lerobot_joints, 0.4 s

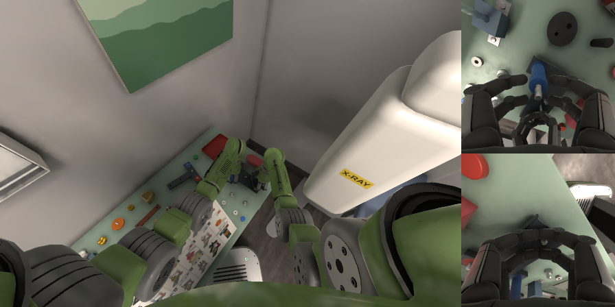R joints 7 -1 30 55 47 -108 -157, 464 -195 817, -7 22 -97, -100 -6 6, 0, tips 18 -4 127, 18 6 128, -18 6 129, -18 -5 130. L joints -33 23 21 41 148 102 -18, 510 -75 868, 1 1 -100, 95 -32 0, 30, tips 18 23 131, 18 -23 131, -18 -22 130, -18 23 130. Torso joints 848. Base. Head -7 56. Camera 101 -8 1683, 56 -7 -83, -12 -99 0
{"right_j1.pos": 7.5, "right_j2.pos": -1.4, "right_j3.pos": 29.7, "right_j4.pos": 54.8, "right_j5.pos": 46.6, "right_j6.pos": -108.1, "right_j7.pos": -156.7, "right_grip.pos": 0, "right_thumb_x.pos": 18.3, "right_thumb_y.pos": -4.4, "right_thumb_z.pos": 126.9, "right_index_x.pos": 18.4, "right_index_y.pos": 6.2, "right_index_z.pos": 127.7, "right_middle_x.pos": -18.4, "right_middle_y.pos": 5.6, "right_middle_z.pos": 129.2, "right_ring_x.pos": -18.4, "right_ring_y.pos": -5.1, "right_ring_z.pos": 129.6, "left_j1.pos": -32.6, "left_j2.pos": 22.8, "left_j3.pos": 21.4, "left_j4.pos": 40.6, "left_j5.pos": 147.8, "left_j6.pos": 102.2, "left_j7.pos": -18.0, "left_grip.pos": 24, "left_thumb_x.pos": 18.4, "left_thumb_y.pos": 23.1, "left_thumb_z.pos": 130.6, "left_index_x.pos": 18.4, "left_index_y.pos": -23.2, "left_index_z.pos": 130.6, "left_middle_x.pos": -18.4, "left_middle_y.pos": -22.4, "left_middle_z.pos": 130.1, "left_ring_x.pos": -18.4, "left_ring_y.pos": 22.8, "left_ring_z.pos": 130.5, "t1.pos": 847.6, "forward.pos": 0.0, "left.pos": 0.0, "turn_left.pos": 0.0, "pan.pos": -6.9, "tilt.pos": 55.7}

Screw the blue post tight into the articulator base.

{"right_j1.pos": 7.9, "right_j2.pos": -0.5, "right_j3.pos": 28.2, "right_j4.pos": 53.3, "right_j5.pos": 46.9, "right_j6.pos": -106.9, "right_j7.pos": -158.0, "right_grip.pos": 0, "right_thumb_x.pos": 18.3, "right_thumb_y.pos": 1.4, "right_thumb_z.pos": 125.3, "right_index_x.pos": 18.4, "right_index_y.pos": -5.8, "right_index_z.pos": 122.9, "right_middle_x.pos": -18.4, "right_middle_y.pos": -5.9, "right_middle_z.pos": 122.3, "right_ring_x.pos": -18.4, "right_ring_y.pos": 6.5, "right_ring_z.pos": 122.6, "left_j1.pos": -31.3, "left_j2.pos": 29.0, "left_j3.pos": 14.3, "left_j4.pos": 40.6, "left_j5.pos": 148.7, "left_j6.pos": 100.9, "left_j7.pos": 35.0, "left_grip.pos": 24, "left_thumb_x.pos": 18.4, "left_thumb_y.pos": 23.4, "left_thumb_z.pos": 130.6, "left_index_x.pos": 18.4, "left_index_y.pos": -23.3, "left_index_z.pos": 130.5, "left_middle_x.pos": -18.4, "left_middle_y.pos": -22.4, "left_middle_z.pos": 130.1, "left_ring_x.pos": -18.4, "left_ring_y.pos": 22.3, "left_ring_z.pos": 129.8, "t1.pos": 846.8, "forward.pos": 0.0, "left.pos": 0.1, "turn_left.pos": 0.0, "pan.pos": -6.8, "tilt.pos": 55.7}
